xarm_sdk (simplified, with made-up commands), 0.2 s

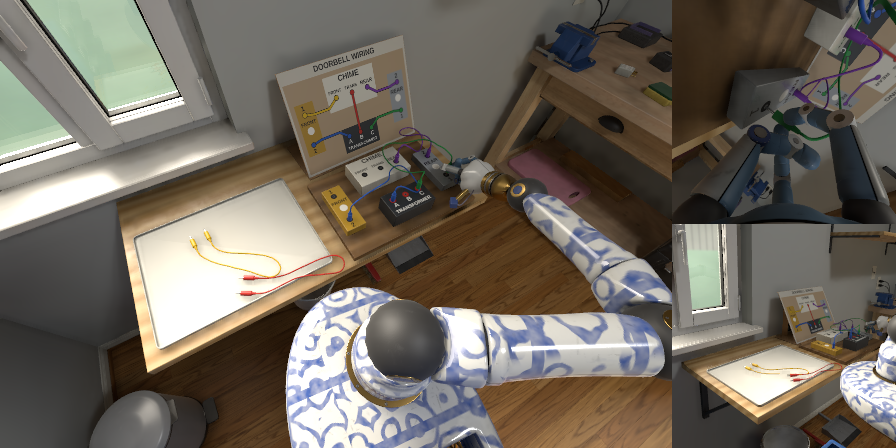R 452 -391 915, 87 3 -50, 50 -1 87, 17, tips 0 28 101, 10 2 137, -11 2 137. Base. Camera 6 126 1538, 51 -19 -84, -35 -94 0
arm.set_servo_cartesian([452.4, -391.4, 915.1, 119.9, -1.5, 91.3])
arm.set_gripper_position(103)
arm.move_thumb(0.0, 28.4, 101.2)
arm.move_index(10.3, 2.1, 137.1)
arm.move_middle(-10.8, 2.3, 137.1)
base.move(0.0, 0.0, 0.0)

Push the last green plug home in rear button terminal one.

arm.set_servo_cartesian([454.8, -393.1, 912.8, 119.9, -1.5, 91.2])
arm.set_gripper_position(15)
arm.move_thumb(0.0, 28.3, 101.2)
arm.move_index(-2.4, 0.9, 129.7)
arm.move_middle(1.5, 0.4, 130.6)
base.move(-0.1, 0.0, 0.0)
